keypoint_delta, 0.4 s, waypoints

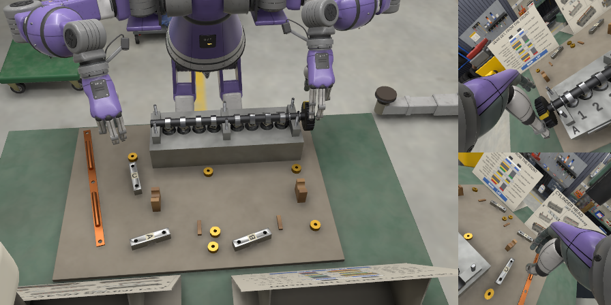R -254 788 743, 0 100 1, 33 1 -94, 32, tips 15 24 124, 24 71 125, 6 71 125, -10 40 66. L 225 830 894, 1 100 0, -8 0 100, 96, tips 15 8 124, 24 -102 125, 6 -102 125, -10 -40 66. Base. Camera 1001, 1 76 65, 100 -1 0

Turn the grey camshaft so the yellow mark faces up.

R500500500499500504501500496t500500500m500500500r500500499 L501552500496499506497500497t500500500i500500500m500500500r500500500 B500500500
